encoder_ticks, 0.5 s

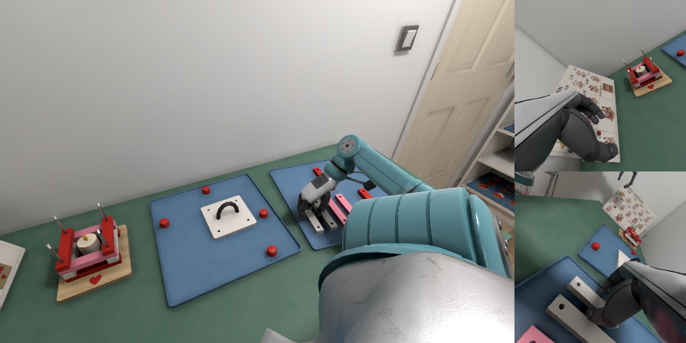R joints -27 49 49 81 94 -88 -87, 244 -583 19, 0 0 -100, 66 75 0, 15, tips 16 26 124, 15 68 125, 6 43 74. L joints 74 24 -57 119 42 -107 61, 483 69 225, 0 0 -100, -99 16 0, 50, tips 15 -14 124, 21 -79 125, 4 -79 125. Torso joints 289. Base. Head -59 37. Camera 120 -74 559, 41 -68 -60, -86 -52 0
1738,2602,2611,2971,3116,1047,1061,15,16,26,124,15,68,125,6,43,74,2888,2319,1404,3403,2529,835,2748,50,15,-14,124,21,-79,125,4,-79,125,289,0,0,2048,1378,2471

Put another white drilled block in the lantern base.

1738,2602,2612,2972,3116,1047,1061,0,16,38,122,16,56,123,6,43,72,2888,2319,1404,3403,2529,835,2748,50,15,-14,124,21,-80,125,4,-79,125,289,0,0,2048,1379,2471
